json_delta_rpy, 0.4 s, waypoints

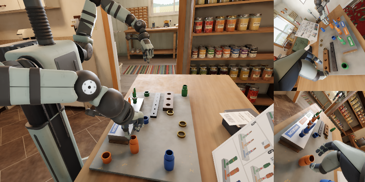R 454 -187 100, 0 0 -100, 31 95 0, 32, tips 12 17 104, 20 62 105, 5 62 105, -9 34 55. L 433 278 220, 0 1 -100, -57 82 1, 15, tips 13 -20 105, 12 -59 106, 5 -36 62, -8 -34 56. Base. Camera 582 -566 460, -23 86 -45, 97 22 -8

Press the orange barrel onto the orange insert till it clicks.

{"right": {"position": {"x": -0.4, "y": 0.4, "z": -4.8}, "thumb": {"thumb_x": 0.2, "thumb_y": 0.5, "thumb_z": 0.0}, "index": {"index_x": 0.0, "index_y": 0.1, "index_z": 0.0}, "middle": {"middle_x": 0.0, "middle_y": 0.1, "middle_z": 0.0}, "ring": {"ring_x": 0.0, "ring_y": 0.0, "ring_z": 0.1}}, "left": {"position": {"x": 0.2, "y": -0.2, "z": 0.0}, "rotation": {"roll": -0.1, "pitch": -0.1, "yaw": -0.4}, "thumb": {"thumb_x": 0.3, "thumb_y": 0.0, "thumb_z": 0.0}, "index": {"index_x": -0.1, "index_y": 0.3, "index_z": -0.1}, "middle": {"middle_x": -0.1, "middle_y": -0.1, "middle_z": 0.3}, "ring": {"ring_x": 0.0, "ring_y": 0.1, "ring_z": -0.4}}, "base": {"forward": -0.2, "left": 0.0, "turn_left": 0.0}}
